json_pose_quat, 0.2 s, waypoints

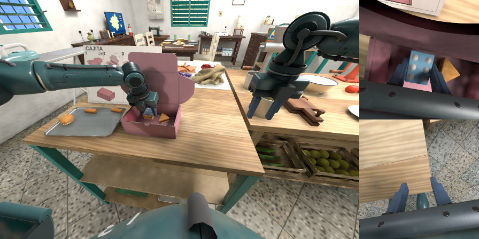R 438 -201 962, 1 0 -100, 0 -100 0, 45. L 538 203 857, 32 0 -95, -2 -100 -1, 41. Base. Camera 114 10 1190, 76 9 -64, 12 -99 0
{"right": {"position": [0.438, -0.201, 0.962], "rotation": [0.001, 1.000, -0.001, 0.005], "gripper": 0.045}, "left": {"position": [0.538, 0.203, 0.857], "rotation": [0.002, -0.986, 0.013, -0.164], "gripper": 0.041}, "base": [0.000, 0.000, 0.000]}

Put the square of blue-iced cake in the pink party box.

{"left": {"position": [0.538, 0.203, 0.841], "rotation": [0.001, -0.986, 0.012, -0.165], "gripper": 0.040}}
